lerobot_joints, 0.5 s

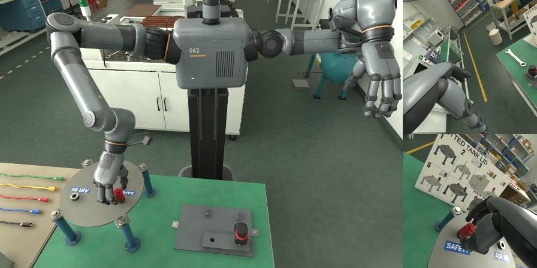R joints 98 89 -112 110 -118 51 -101, 549 -319 200, 0 0 -100, 91 -40 0, 37, tips 16 20 123, 26 74 125, 6 74 124, -13 40 67. L joints 19 92 14 125 87 -87 40, 498 340 472, 0 0 -100, -100 0 0, 96, tips 17 13 122, 29 -106 123, 6 -107 125, -18 -107 121. Torso joints 717. Base. Camera 989 -85 802, -76 3 -65, 5 100 -1
{"right_j1.pos": 97.6, "right_j2.pos": 88.8, "right_j3.pos": -111.6, "right_j4.pos": 109.9, "right_j5.pos": -118.4, "right_j6.pos": 51.0, "right_j7.pos": -100.8, "right_grip.pos": 39, "right_thumb_x.pos": 16.4, "right_thumb_y.pos": 19.9, "right_thumb_z.pos": 123.2, "right_index_x.pos": 26.0, "right_index_y.pos": 73.9, "right_index_z.pos": 124.7, "right_middle_x.pos": 5.6, "right_middle_y.pos": 73.7, "right_middle_z.pos": 124.4, "right_ring_x.pos": -13.1, "right_ring_y.pos": 40.1, "right_ring_z.pos": 66.7, "left_j1.pos": 19.5, "left_j2.pos": 91.5, "left_j3.pos": 13.9, "left_j4.pos": 124.6, "left_j5.pos": 86.5, "left_j6.pos": -87.1, "left_j7.pos": 40.3, "left_grip.pos": 100, "left_thumb_x.pos": 16.9, "left_thumb_y.pos": 12.6, "left_thumb_z.pos": 122.0, "left_index_x.pos": 29.1, "left_index_y.pos": -106.0, "left_index_z.pos": 123.5, "left_middle_x.pos": 5.6, "left_middle_y.pos": -106.9, "left_middle_z.pos": 124.6, "left_ring_x.pos": -18.0, "left_ring_y.pos": -107.0, "left_ring_z.pos": 121.0, "t1.pos": 717.0, "forward.pos": 0.0, "left.pos": 0.0, "turn_left.pos": 0.0}

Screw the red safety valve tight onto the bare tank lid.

{"right_j1.pos": 97.5, "right_j2.pos": 88.8, "right_j3.pos": -111.6, "right_j4.pos": 109.9, "right_j5.pos": -118.4, "right_j6.pos": 51.0, "right_j7.pos": -100.6, "right_grip.pos": 28, "right_thumb_x.pos": 16.5, "right_thumb_y.pos": 25.0, "right_thumb_z.pos": 123.2, "right_index_x.pos": 25.8, "right_index_y.pos": 66.8, "right_index_z.pos": 124.7, "right_middle_x.pos": 5.6, "right_middle_y.pos": 67.2, "right_middle_z.pos": 124.4, "right_ring_x.pos": -13.1, "right_ring_y.pos": 39.8, "right_ring_z.pos": 66.6, "left_j1.pos": 19.5, "left_j2.pos": 91.5, "left_j3.pos": 13.8, "left_j4.pos": 124.6, "left_j5.pos": 86.5, "left_j6.pos": -87.0, "left_j7.pos": 40.3, "left_grip.pos": 100, "left_thumb_x.pos": 16.8, "left_thumb_y.pos": 12.6, "left_thumb_z.pos": 122.0, "left_index_x.pos": 29.1, "left_index_y.pos": -106.0, "left_index_z.pos": 123.5, "left_middle_x.pos": 5.6, "left_middle_y.pos": -106.9, "left_middle_z.pos": 124.6, "left_ring_x.pos": -18.0, "left_ring_y.pos": -107.0, "left_ring_z.pos": 121.0, "t1.pos": 717.0, "forward.pos": 0.0, "left.pos": 0.0, "turn_left.pos": 0.0}
